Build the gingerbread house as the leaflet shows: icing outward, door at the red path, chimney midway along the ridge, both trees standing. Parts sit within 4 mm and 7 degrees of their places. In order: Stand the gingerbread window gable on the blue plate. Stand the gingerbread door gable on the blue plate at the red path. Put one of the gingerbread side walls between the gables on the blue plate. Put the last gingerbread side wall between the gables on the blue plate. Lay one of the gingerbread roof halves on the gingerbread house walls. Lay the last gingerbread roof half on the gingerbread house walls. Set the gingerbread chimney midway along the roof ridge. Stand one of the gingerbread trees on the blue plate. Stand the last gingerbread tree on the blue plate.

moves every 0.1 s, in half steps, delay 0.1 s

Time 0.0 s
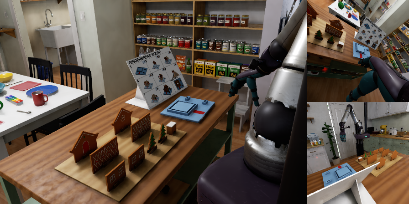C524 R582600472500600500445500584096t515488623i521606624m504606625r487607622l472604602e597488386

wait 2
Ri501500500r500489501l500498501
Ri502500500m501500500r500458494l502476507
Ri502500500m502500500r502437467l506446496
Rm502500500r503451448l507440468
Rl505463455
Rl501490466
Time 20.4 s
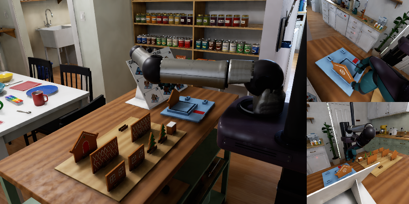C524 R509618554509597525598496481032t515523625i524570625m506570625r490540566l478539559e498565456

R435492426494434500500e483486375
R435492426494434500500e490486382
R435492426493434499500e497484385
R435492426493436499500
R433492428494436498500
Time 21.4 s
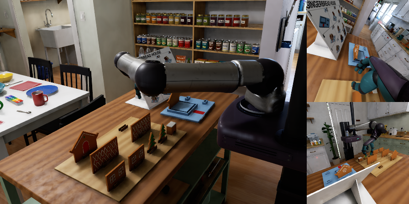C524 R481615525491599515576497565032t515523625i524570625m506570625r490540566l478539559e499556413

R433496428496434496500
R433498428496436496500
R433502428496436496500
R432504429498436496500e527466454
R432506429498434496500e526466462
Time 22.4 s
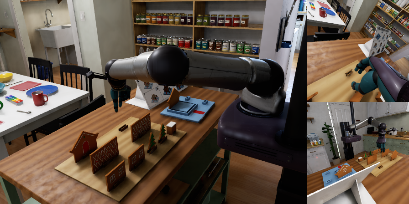C524 R453616496491600501496498600032t515523625i524570625m506570625r490540566l478539559e509540397

R432504426500434494500
R432504426500436494500
R430504428501436496500
R432504429501436496500
R430504428503434497500
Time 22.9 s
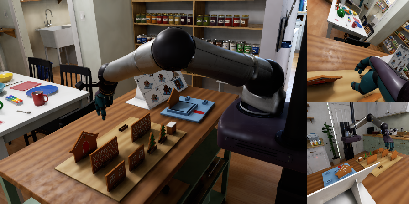C524 R439618481496600499453499588032t515523625i524570625m506570625r490540566l478539559e511530400

R435504429503436497500
R439504433503440497500
R448502444503450497500e495480539
R461502457501462499500e495488530
R473500470500472500500e496494520
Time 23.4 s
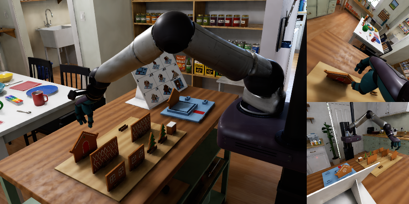C524 R426619469500600500422500562032t515523625i524570625m506570625r490540566l478539559e511524408

R486498482500484500500e495496514
hold
R500498497
hold
hold
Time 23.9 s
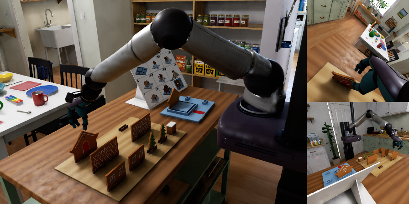C524 R423619465500600500416500555032t515523625i524570625m506570625r490540566l478539559e511523410

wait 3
R504498501
hold
hold
R504512504t500506500i500495500m500496500
R504526504
R506544505t500506500i500495500m500496500
R504550504t500505500i500495500m500496500
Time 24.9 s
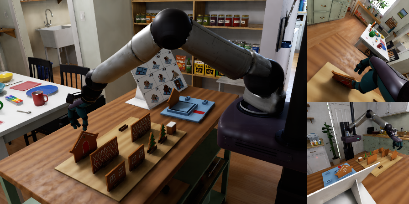C524 R423622466500600500416500555023t515528625i524566625m506567625r490540566l478539559e510524411

R504544501t500505500i500495500m500496500
R504534501t500505500i500495500m500496500
R504520501t500505500i500494500m500496500
Rt500505500i500494500m500496500
R503502500t500505500i500494500m500496501
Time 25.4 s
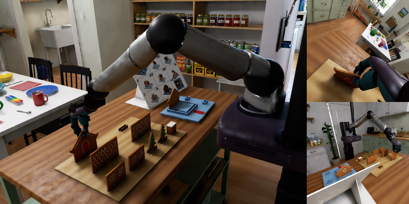C524 R423629466500600500416500555008t515536625i524558626m506560625r490540566l478539559e508527413

Rt500505500i500494500m500496501
Rt500500499i499499499m500495500
Rt500500499i499500499m500494499
Rt500506499i499495499m500499499
Rt501513497i499493498m500499498r500500499
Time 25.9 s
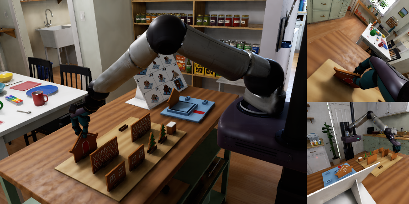C524 R423630466500600500416500555005t515535625i524556626m506555626r490540566l478539559e508527413

Rt502516496i499492498m500497498r500500497l501500497
Rt502516495i498491497m500494498
hold
Ri498492497m500494497r499499498
Rt501512496
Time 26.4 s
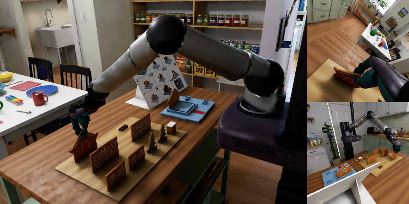C524 R423630466500600500416500555002t515538625i524555626m507555625r490539562l479539556e508527413

Rr500499498
Ri498493498r500499498
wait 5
R506484502
R510470506
R522454517
R539446529
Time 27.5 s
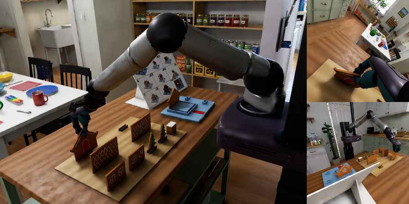C524 R424626467500600500416500555002t515538625i524555627m507555625r490538561l479539556e509524413

R559444545
R577444558501498499500
R595448571
R605450577e558414573
R613454581501498499500e566418580
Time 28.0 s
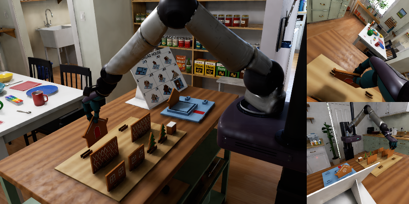C524 R439616478500600501416500554002t515538625i524555627m507555625r490538561l479539556e518508423

R614454582
R616454584503498500500
R616454584
R616454584
R614456582503498497500
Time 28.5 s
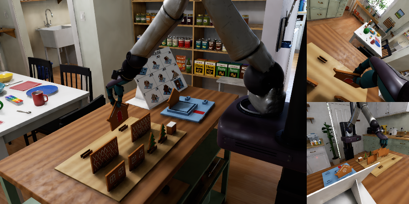C524 R461607494500600502415499553002t515538625i524555627m507555625r490538561l479539556e534494441

R616458584
R616464584
R614474585501500499500
R614486585
R616502584501498499500e569488567
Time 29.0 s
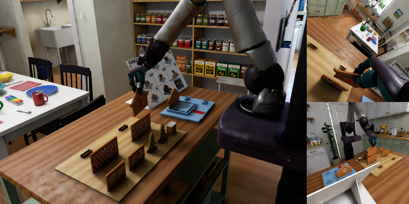C524 R483601511502600503415500553002t515538625i524555627m507555625r490538561l479539556e551487453

R617514585501498499500e567496570
R617522585e564502573
R617526585e561508573
R617530585503500500500e558512570
R617530585503498500500
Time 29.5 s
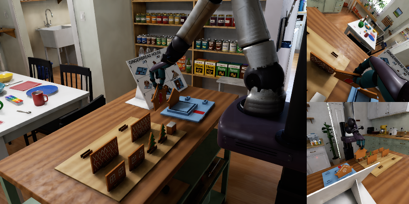C524 R506605527503600504415500552002t515538625i524555627m507555625r490538561l479539556e564487467

R617532585
R617530585503498500500
R617532585
R614532582503500497500
R605534574
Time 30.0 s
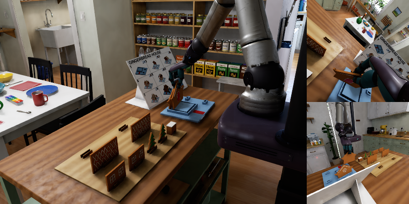C524 R529612545503600505414500551002t515538625i524555627m507555625r490538561l479539556e573491479

R592536565
R572536548503500500500
R552534535
R531528519
R516522509
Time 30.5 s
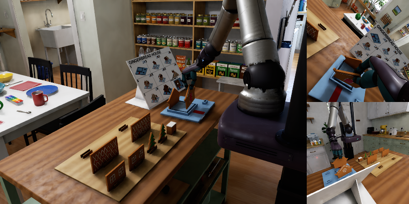C524 R543619555504600507414500551002t515538625i524555627m507555625r490538561l479539556e579497488

hold
hold
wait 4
R501498496
R500498494
hold
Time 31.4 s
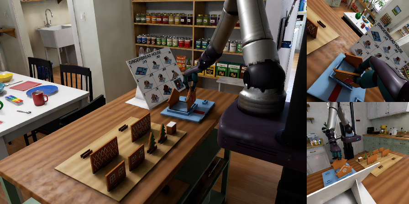C524 R544621555504600507414500551002t515538625i524555627m507555625r490538561l479539556e580498490

hold
hold
R504500496499502501500
R507502495499506504500
R507502495498508506500e503502503
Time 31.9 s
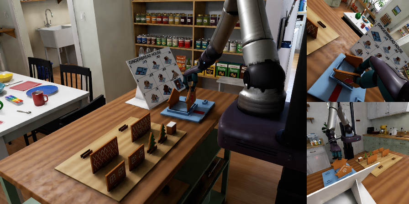C524 R544621555503600507415499552002t515538625i524555627m507555625r490538561l479539556e580498490

R507502495498508506500
R504502496
hold
hold
hold
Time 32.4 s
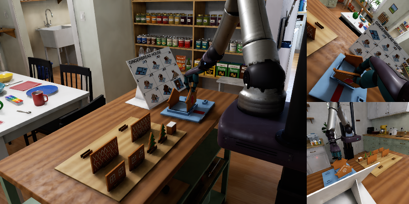C524 R544622554501600505416498555002t515538625i524555627m507555625r490538561l479539556e581498490

hold
R501500499
hold
R501502499
R503504497
R503508497
R501508496
R500508494
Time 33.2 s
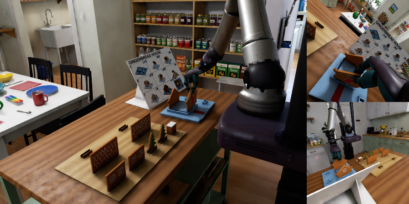C524 R544623554501600505416498555002t515538625i524555627m507555625r490538561l479539556e581499491

R498504493
R498504493499500501500
R500504497497500503500
R503506503493500505500
R506506505493500505500
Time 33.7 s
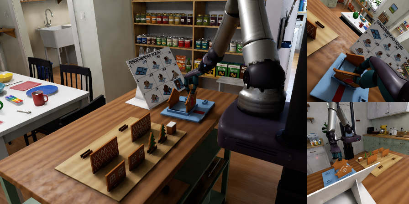C524 R544624554500600504417498555002t515538625i524555627m507555625r490538561l479539556e582500492

R506506505493500505500
R506504502495500503500
hold
hold
hold
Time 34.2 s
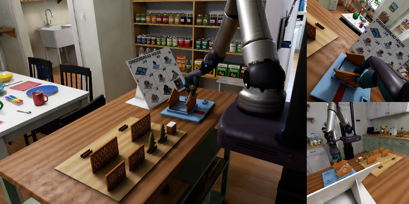C524 R545625555498600500417498555002t515538625i524555627m507555625r490538561l479539556e581501494

hold
R500502500
R501504501499500501500
R501508501
R503510503497500503500
R503510503
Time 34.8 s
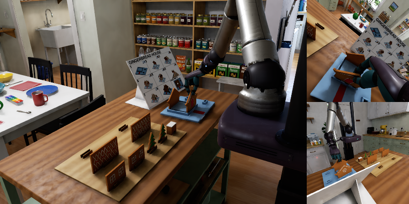C524 R545626555497600499417498555002t515538625i524555627m507555625r490538561l479539556e582503495

R501508501
hold
R501502499
hold
hold
hold
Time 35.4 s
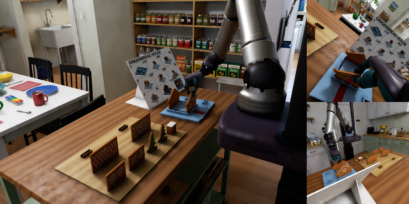C524 R545628555496600499417498555003t515537625i524554626m507556625r490538560l479539556e582504496

Rt501509497i499495498m500496498r500499499
Rt500503499i500498499m500499499r500500499
Rt500499500i500501500m500501500r500501500
R500498497t500497500i500503500m500503500r500501500
Rt500495500i500505500m500505500
Rt500494499i499508499m500507500r500500502l500500502
Rt500497499i499505499m499503500
Rr500500502
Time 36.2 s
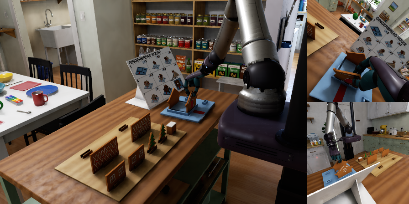C524 R545628555496600499417498555016t514531625i524562626m507563625r490539562l479539558e582504496

Rt501501500i500499500r500500502l500500502
hold
Rt500501500
Rr500501501
Rr500501501
Rr500501501
Rr500501501
R501496499t500494500i500506500m500506500
R501480496t500491500i500509500m500509500
R497462492
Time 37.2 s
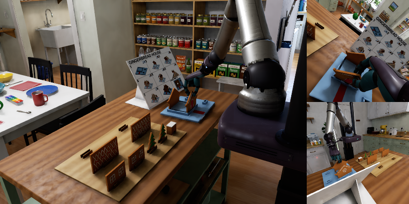C524 R545628555496600499417498555020t515529624i524564626m506565625r490540566l478539559e582503496

R483446480
R468438464
R446442444
R427452425
R413462412
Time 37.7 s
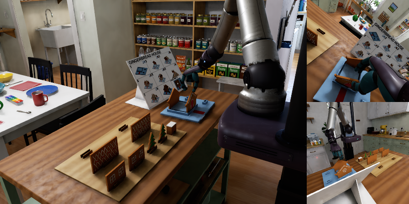C524 R539618550496600499417497555032t515523624i524570626m506571625r490540566l478539559e578495486

R402468402
R397472396500500497500
R394474393
R394476393
R394476393
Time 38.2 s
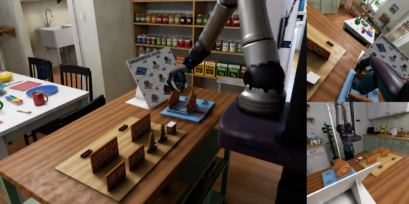C524 R519612531497600499417498555032t515523624i524570626m506571625r490540566l478539559e573489475

R396476394
R396474394e468486455
R397476393e468490461
R399478391e474494475
R407488388e478500489
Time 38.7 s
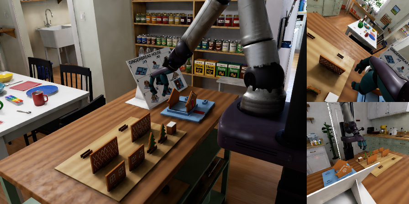C524 R498607511498600499417499555032t515523624i524570626m506571625r490540566l478539559e568486467

R416498383501500499500e473504497
R429512378e466510505
R440522372e455516511
R448532369
R454538365
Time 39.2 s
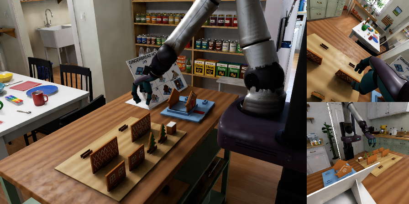C524 R482609487499600499417499555032t515523624i524570626m506571625r490540566l478539559e561488468

R456542362500498500500
R459544362
R459544362
R459544362e402550493
R459546362
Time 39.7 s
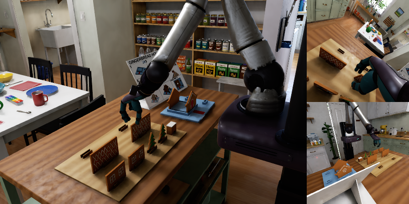C524 R473617461499600500416499555032t515523624i524570626m506571625r490540566l478539559e544495469

R458546364
R459544365500500500500
R459544368
R466540379501500499500
R470534396
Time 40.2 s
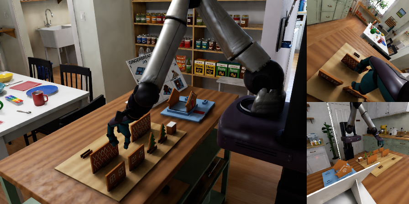C524 R463626434499600500416500555032t515523624i524570626m506571625r490540566l478539559e524507461

R478524422
R487516446
R495508469
R499504486
hold
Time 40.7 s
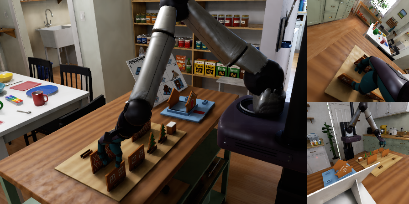C524 R459631420500600500416500555032t515523624i524570626m506571625r490540566l478539559e517512455

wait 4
R503498503
hold
R504498504
hold
hold
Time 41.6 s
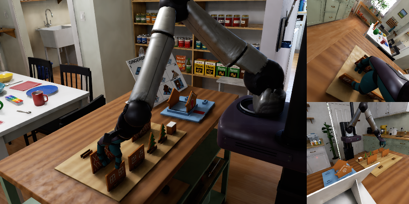C524 R459631420500600500416500555032t515523624i524570626m506571625r490540566l478539559e517512456

hold
hold
R503512500t500506500i500494500m500495500
R504526498
R506542500t500506500i500494500m500495500
R506548500t500505500i500494500m500495500e472540502
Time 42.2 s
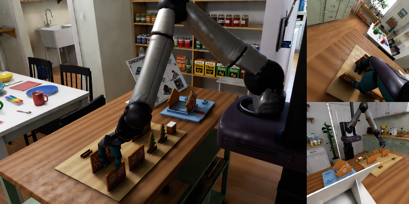C524 R459634420500600500416500555021t515529624i524564626m506566625r490540566l478539559e515515455

R506544500t500504500i500494500m500495500
R503534500t500504500i500494500m500495500
Rt500504500i500494500m500495500
R503508500t500504500i500494500m500495500
Rt500505500i500493500m500495500
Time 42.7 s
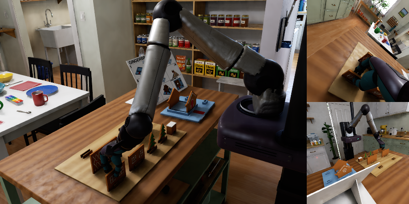C524 R460641420500600500416500555007t515535625i524555626m506558625r490540566l478539559e511520455

Rt500500499i500498499m500495500
Rm500495500
Rt500505499i499495499m500499499
Rt501510498i499494499m500499499r500500499l501500499
Rt501514497i498492498m500497498r500500497l501500497
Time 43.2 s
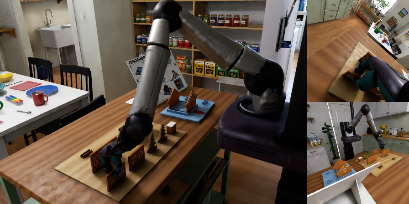C524 R460641420500600500416500555004t515535625i525553627m506554625r490540565l479539559e511520455

Rt501514496i498491497m500495498
Ri498493497r500500497l501500497
Rr499499498
Ri499496499m499497498
Rt501512497r500499498
hold
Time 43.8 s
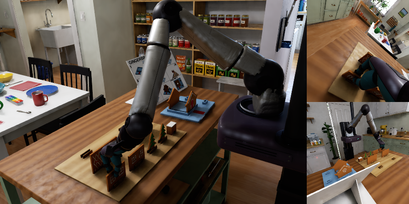C524 R460641420500600500416500555002t515536625i525552626m506554625r490539561l479539555e511520455

Rt501510497i498494498r500499498
hold
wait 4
R504482501500502500500
R504462501500504500500
R503432503500508500500
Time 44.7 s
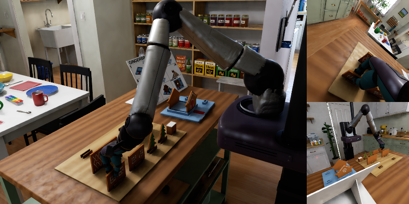C524 R460640420500600500417500555003t515536625i524553627m506554625r490538560l479539555e512518455

R504410504500514500500
R508396512501522499500
R516394527501528499500
R527408551503534497500
R539426577503538497500
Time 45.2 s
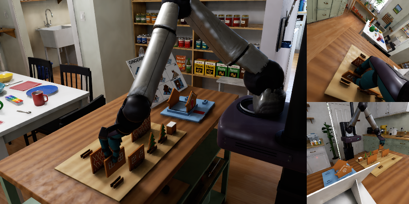C524 R461622423500600501424500565003t515536625i524553627m506554625r490538560l479539555e523506456

R550448600503540497500
R560466620503542497500
R565476632503542497500
R568482638501542496500
R568484638501540496500
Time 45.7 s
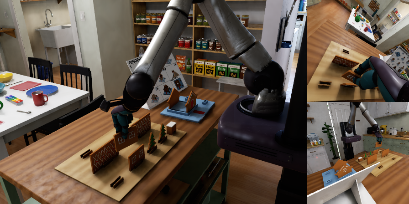C524 R471613444502600502445500583003t515536625i524553627m506554625r490538560l479539555e536497461

R568484638501540496500
R568484638503540497500
R568484638503542497500
R569486639503542497500e553484528
R569488639501542496500
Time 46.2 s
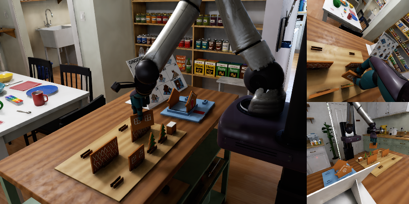C524 R484611471505600501470500595003t515536625i524553627m506554625r490538560l479539555e548492466

R569492639501542496500
R569496639501540496500
R568500638501540496500
R568502638501540496500
R569504639501542496500
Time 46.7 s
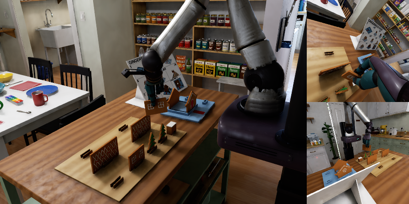C524 R497610498508600500498500600003t515536625i524553627m506554625r490538560l479539555e556492472

R568504640500542497500
R569506639500542497500
R569504639500540497500
R569506639501540496500
R568506638501540496500
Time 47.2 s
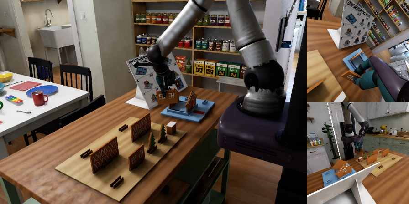C524 R511611526510599497526501597003t515536625i524553627m506555625r490538560l479539555e559495481

R564510626500538497500
R558516613500534497500
R545520588500526497500
R534524565501520499500
R519522539
